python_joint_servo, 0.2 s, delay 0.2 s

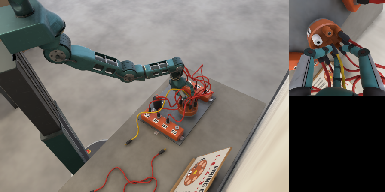R joints 10 45 47 3 -94 45, 645 -162 154, 34 -49 -80, 45 -66 60, 34, tips 0 -23 152, 23 13 153, -23 13 153. Torso joints 814. Base. Camera 149 -841 1180, 20 61 -77, 91 -40 -8
arm.servo_j([0.181, 0.781, 0.813, 0.044, -1.635, 0.793])
arm.gripper.move(0.034)
arm.move_thumb(0.000, -0.023, 0.152)
arm.move_index(0.023, 0.013, 0.153)
arm.move_middle(-0.023, 0.013, 0.153)
torso.move(0.814)
base.move(0.000, 0.000, 0.000)

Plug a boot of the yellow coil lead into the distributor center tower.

arm.servo_j([0.078, 0.611, 1.313, 0.060, -1.924, 0.941])
arm.gripper.move(0.032)
arm.move_index(0.021, 0.012, 0.153)
arm.move_middle(-0.021, 0.012, 0.153)
